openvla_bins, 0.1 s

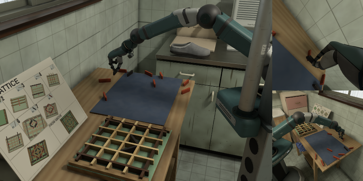R -109 -116 1492, -2 78 63, -96 -20 21, 0, tips 15 38 124, 16 57 126, 6 44 67. Base. Camera 662, 1 -89 -45

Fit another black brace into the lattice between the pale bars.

125 136 112 127 124 125 0 128 128 128 128 129 128 128 128 128 128 128 128
